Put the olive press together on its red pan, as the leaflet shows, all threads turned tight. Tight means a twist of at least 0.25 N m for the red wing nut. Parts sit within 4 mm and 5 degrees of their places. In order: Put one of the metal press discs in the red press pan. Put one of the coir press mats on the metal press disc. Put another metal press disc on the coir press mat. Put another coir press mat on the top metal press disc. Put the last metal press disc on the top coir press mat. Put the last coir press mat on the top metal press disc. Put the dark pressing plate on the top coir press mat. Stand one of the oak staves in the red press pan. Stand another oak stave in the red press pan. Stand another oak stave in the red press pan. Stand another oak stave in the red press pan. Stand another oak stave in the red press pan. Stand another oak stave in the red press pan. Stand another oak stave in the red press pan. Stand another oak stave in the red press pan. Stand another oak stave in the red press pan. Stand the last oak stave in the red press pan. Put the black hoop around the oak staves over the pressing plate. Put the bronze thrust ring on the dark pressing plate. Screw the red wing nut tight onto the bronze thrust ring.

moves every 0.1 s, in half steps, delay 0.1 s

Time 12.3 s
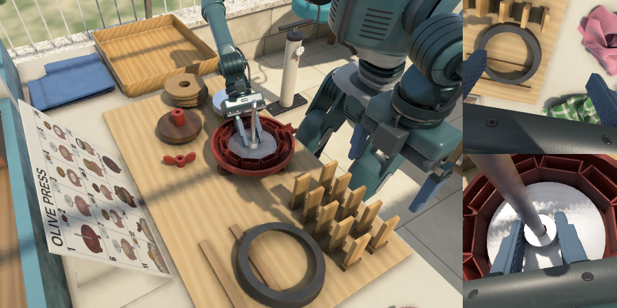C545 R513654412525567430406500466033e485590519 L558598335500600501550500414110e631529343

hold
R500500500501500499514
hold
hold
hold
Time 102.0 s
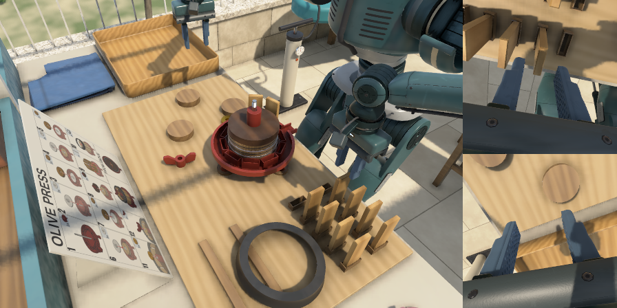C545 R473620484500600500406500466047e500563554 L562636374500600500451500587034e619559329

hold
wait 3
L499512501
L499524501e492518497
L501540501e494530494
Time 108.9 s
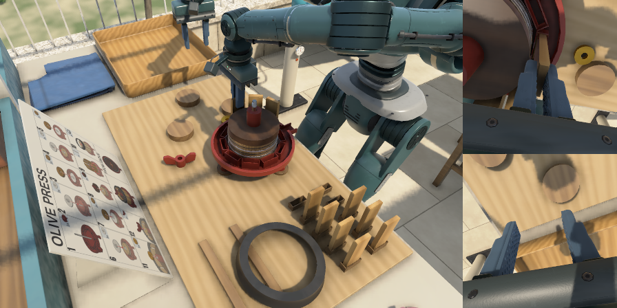C545 R473620484500600500406500466047e500564554 L504634432500600500451500587009e548556376

hold
hold
hold
hold
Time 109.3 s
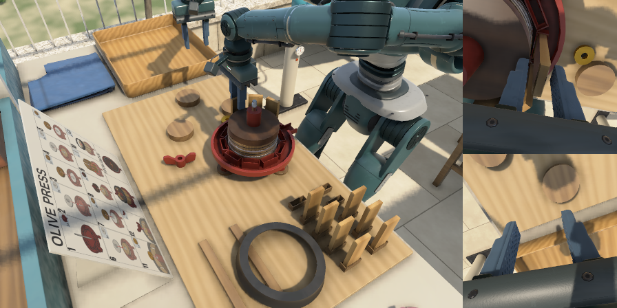C545 R473620484500600500406500466047e500563554 L504634432500600500451500587026e548556376

hold
L500488500
L503474497
L517458492
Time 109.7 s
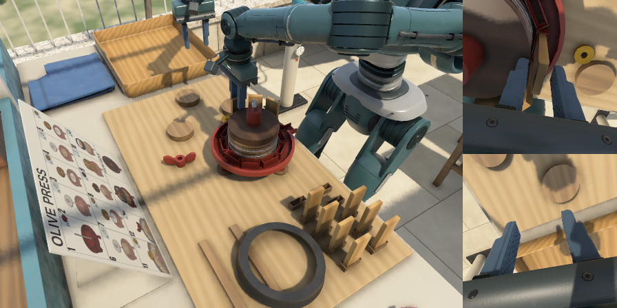C545 R473620484500600500406500466047e500563554 L504632432500600500451500587026e549554375

L537452483500500500508
L561460471
L578476460
L582488447
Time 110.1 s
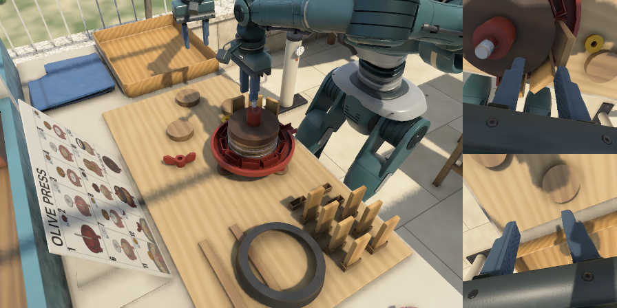C545 R473620484500600500406500466047e500563554 L515624426500600500451500587034e556547366

L578496434
L563502419
L549504407
L539508400
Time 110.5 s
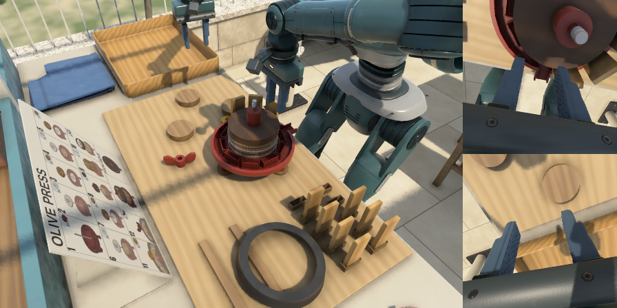C545 R473620484500600500406500466047e500564554 L529624410500600500451500587034e570546351

L539514397e581508437
L536520397
L535524398499498499500
L535530398
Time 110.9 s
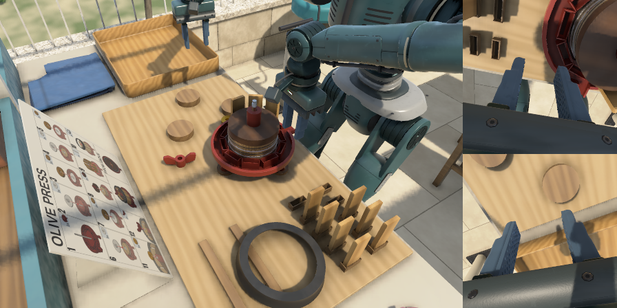C545 R473620484500600500406500466047e500563554 L536627389500600500451500587034e587549339

L535534401
L533534406
L532530413e568524478
L525522434e550514488
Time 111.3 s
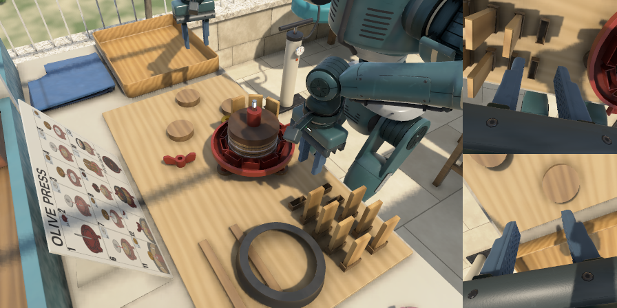C545 R473620484500600500406500466047e500563554 L543634370500600500450500587034e603555332

L515514458
L506508480
L501502493
hold
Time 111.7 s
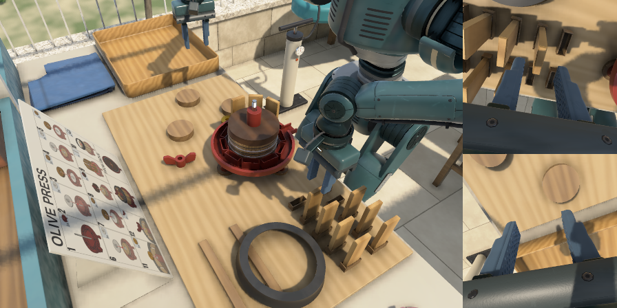C545 R473620484500600500406500466047e500564554 L545636364500600500450500587034e608556331

hold
L500510500
L499524501500502500500
L500542503
L501548501
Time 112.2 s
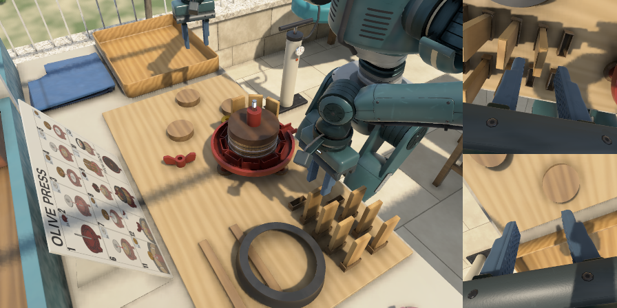C545 R473620484500600500406500466047e500563554 L545639364500600500451500587034e606558330

L501540501
L500526500
hold
L500504500
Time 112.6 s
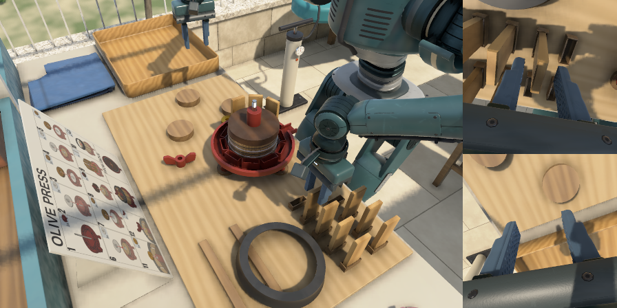C545 R473620484500600500406500466047e500563554 L545647364500600500451500587034e605561330

hold
L500500500500500500466
hold
hold
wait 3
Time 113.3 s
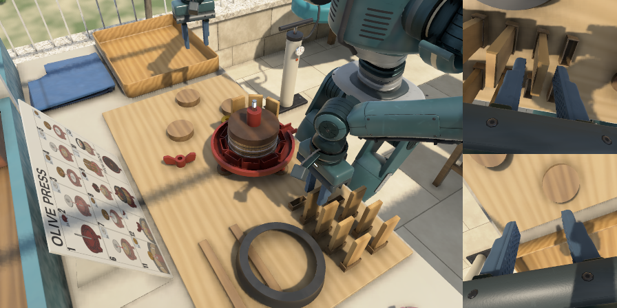C545 R473620484500600500406500466047e500564554 L545647364500600500451500587022e604561330

hold
hold
hold
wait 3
L500490500
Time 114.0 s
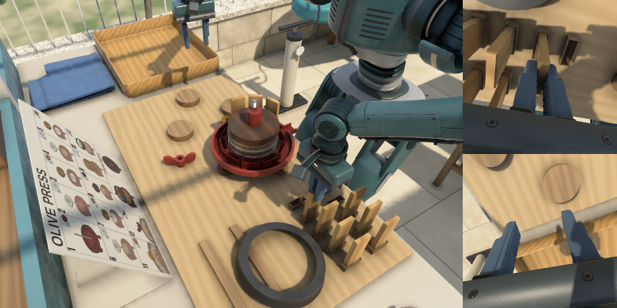C545 R473620484500600500406500466047e500564554 L545647364500600500451500587009e605561330

L497476503
L489452511500496500500
L477434522500492500500
L466422536500486500500
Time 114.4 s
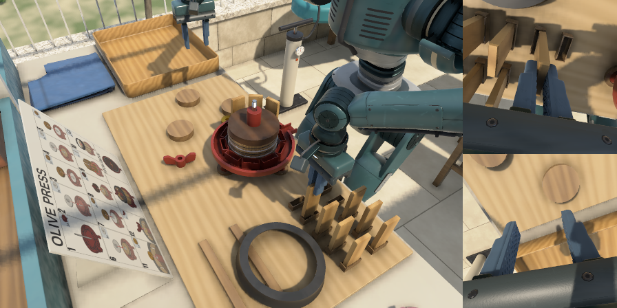C545 R473620484500600500406500466047e500563554 L543638366500600500449500586009e604557331

L454416548500480500500
L449414553500478500500
L446414556500476500500
L447414558500476500500
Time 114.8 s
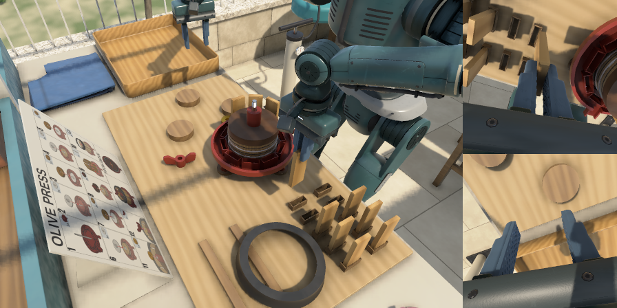C545 R473620484500600500406500466047e500563554 L533620377500600499436501577009e594549336

L447416558501476501500
L443426559501478501500e444454546
L439440563500478500500
L433462572500478500500
